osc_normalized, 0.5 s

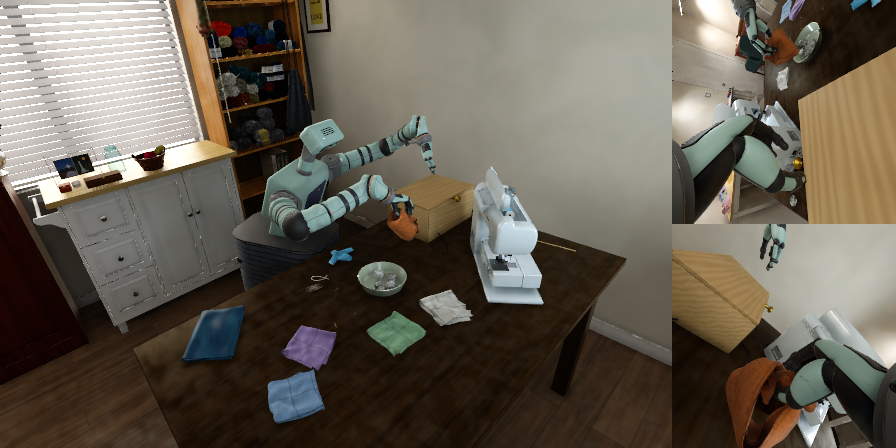R 600 -131 216, 15 15 -98, 69 69 21, 6, tips 10 31 103, 17 49 104, 4 51 105. L 640 220 271, 34 19 -92, -31 95 8, 22, tips 13 -15 104, 13 -64 105, 5 -37 62. Base. Camera 891 -1321 845, -38 80 -47, 92 39 -8

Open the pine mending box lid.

[0.000, 0.000, 0.000, 0.000, 0.000, 0.000, 1.00, 0.000, 0.000, 0.000, 0.000, 0.000, 0.000, 0.000, 0.000, 0.000, 0.179, -0.078, -0.115, 0.231, 0.021, -0.481, 0.45, 0.000, 0.000, 0.000, 0.000, 0.000, 0.000, 0.000, 0.000, 0.000, 0.000, 0.000, 0.000]
